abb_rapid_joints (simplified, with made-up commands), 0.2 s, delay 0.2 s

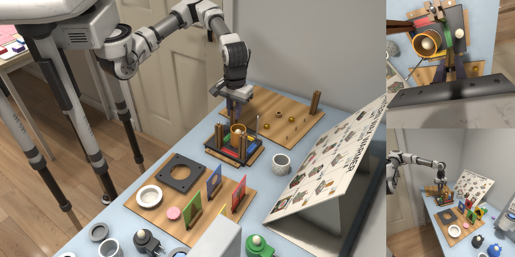R joints -53 103 87 124 77 85 51, 631 -69 107, -1 -1 -100, -86 51 0, 19. Torso joints 592. Base. Camera 647 -860 754, -15 73 -66, 99 13 -8
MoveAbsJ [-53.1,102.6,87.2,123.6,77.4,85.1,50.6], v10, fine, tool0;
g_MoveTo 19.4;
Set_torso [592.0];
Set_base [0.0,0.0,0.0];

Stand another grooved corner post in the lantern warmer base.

MoveAbsJ [-53.4,102.5,87.1,123.7,77.6,85.0,50.7], v10, fine, tool0;
g_MoveTo 30.4;
Set_base [0.0,0.1,0.0];
